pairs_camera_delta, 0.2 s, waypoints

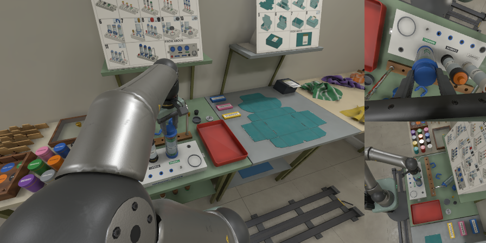R -49 27 542, 0 73 69, -76 45 -47, 41. Base. Camera 604, 0 -73 -69

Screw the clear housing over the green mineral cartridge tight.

position x=+0 y=+0 z=+0 rotation rx=+0.1 ry=+0.3 rz=+0.4 grip=-4 | base forward=+0 left=+0 turn_left=+0.0
